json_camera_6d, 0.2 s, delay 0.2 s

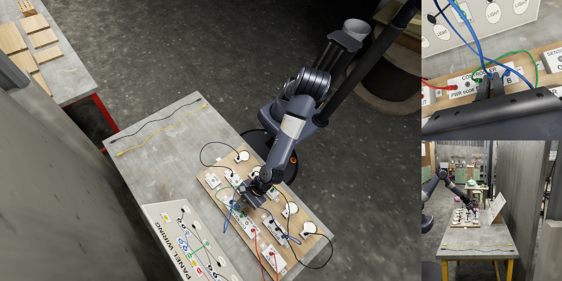R 118 281 918, -47 69 55, -60 -71 38, 10. Base. Camera 1008, 3 -50 -87
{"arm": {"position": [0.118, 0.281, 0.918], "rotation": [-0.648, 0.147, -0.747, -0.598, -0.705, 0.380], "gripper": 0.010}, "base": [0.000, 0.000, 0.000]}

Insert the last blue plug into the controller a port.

{"arm": {"position": [0.118, 0.285, 0.926], "rotation": [-0.648, 0.148, -0.747, -0.599, -0.705, 0.380], "gripper": 0.000}, "base": [0.000, 0.000, 0.000]}
